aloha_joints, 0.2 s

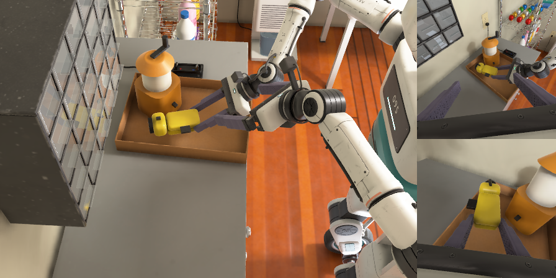R joints 102 40 -128 108 19 -44 -82, 627 -157 87, 80 18 -57, 24 -97 4, 60. L joints 135 43 -106 111 -75 47 -152, 503 35 383, 54 -54 -64, -71 -71 1, 128. Torso joints 387. Camera 542 760 1215, 3 -60 -80, -100 -6 0
[2.364, 0.751, -1.853, 1.944, -1.303, 0.822, -2.661, 1.00, 1.778, 0.695, -2.227, 1.889, 0.339, -0.771, -1.426, 0.47, 0.387]

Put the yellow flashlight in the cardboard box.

[2.367, 0.751, -1.851, 1.942, -1.299, 0.826, -2.662, 1.00, 1.675, 0.726, -2.201, 1.878, 0.240, -0.795, -1.393, 0.39, 0.385]
